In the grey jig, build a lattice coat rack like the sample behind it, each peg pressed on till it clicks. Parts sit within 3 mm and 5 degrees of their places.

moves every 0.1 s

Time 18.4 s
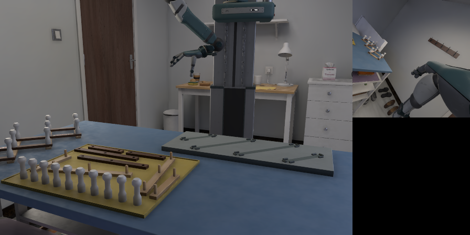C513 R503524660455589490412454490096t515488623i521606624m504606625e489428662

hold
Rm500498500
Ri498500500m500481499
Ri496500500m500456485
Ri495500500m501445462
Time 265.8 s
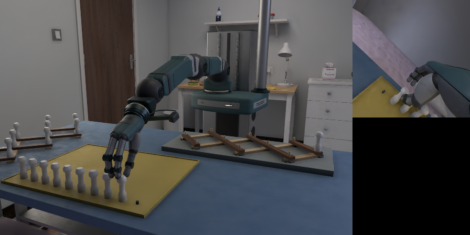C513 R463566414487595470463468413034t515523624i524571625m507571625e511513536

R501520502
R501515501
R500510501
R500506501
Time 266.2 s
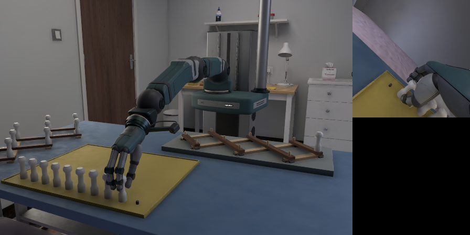C513 R464573414487595470463468413034t515523624i524571625m507571625e511516536

hold
hold
hold
Rt500504500i500496500m500495500
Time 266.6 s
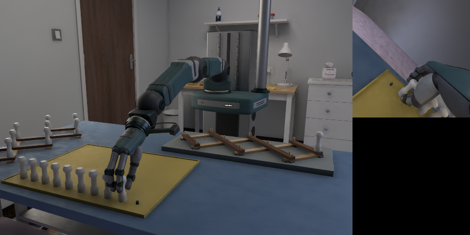C513 R464574414487595470463468413033t515523624i524571625m507571625e511516536

hold
Rt500504500i500496500m500495500
Rt500504500i500496500m500495500
Ri500496500m500495500
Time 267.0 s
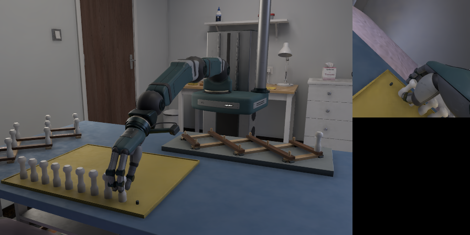C513 R464574414487595470463468413022t515528624i524565625m507564625e511516536

Rt500503500i500496500m500495500
Rt500504500i500496500m500495500
Ri500496500m500495500
Rt500504500i500496500m500495500
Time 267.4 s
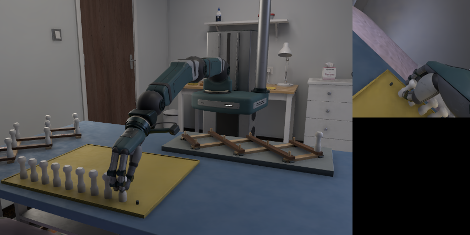C513 R464574414487595470463468413012t515532624i524561625m507558625e511516536

Rt500504500i500496500m500495500
Rt500504500i500496500m500495500
Rt500499500i500495500m500495500
Rt500503499i500499500m500498499
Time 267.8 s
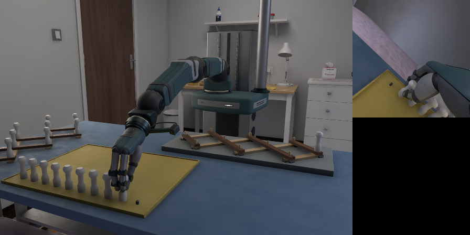C513 R464574414487595470463468413007t515533625i524557626m507553626e511516536

Rt501509497i499498498m499497497
Rt501515496i499497498m499496497
Rt501513496i499496498
R500496500i499494498
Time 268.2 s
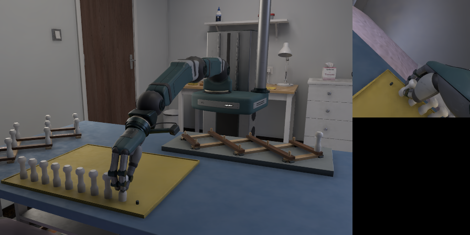C513 R464574414488595471463468413004t516536624i524558625m506552625e511516536

R500491499m500496498
R500485499
R500480500
R500475501
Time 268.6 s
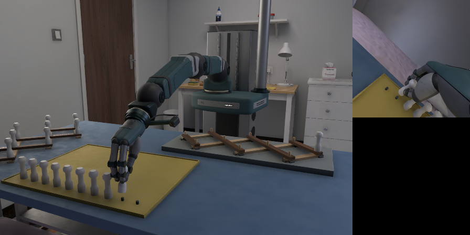C513 R464567414487595470463468413003t516537624i524558625m506552624e511512536

R501469501
R509464501500499500500
R523462502500497500500
R536468505501496500500
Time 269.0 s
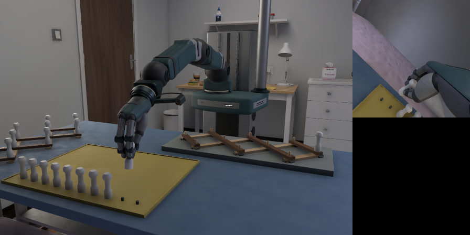C513 R470552415488595470466467412003t516537624i524558625m506552624e514500538

R546479508502495499500
R552490510502494499500
R554496511502493499500
R554498513502493499500
